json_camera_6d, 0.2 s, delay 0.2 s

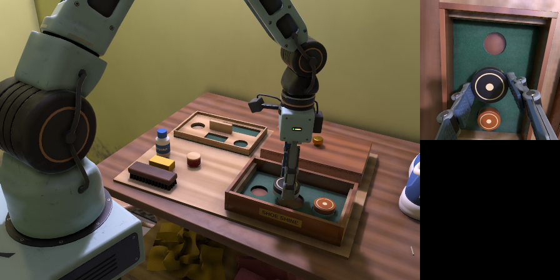R 168 88 880, 0 87 50, 13 -49 86, 56. Base. Camera 592, 0 -86 -50
{"arm": {"position": [0.168, 0.088, 0.880], "rotation": [-0.992, -0.065, 0.107, 0.125, -0.492, 0.862], "gripper": 0.056}, "base": [0.000, 0.000, 0.000]}

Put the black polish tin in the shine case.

{"arm": {"position": [0.180, 0.096, 0.881], "rotation": [-0.992, -0.060, 0.111, 0.126, -0.496, 0.859], "gripper": 0.046}, "base": [0.000, 0.000, 0.000]}
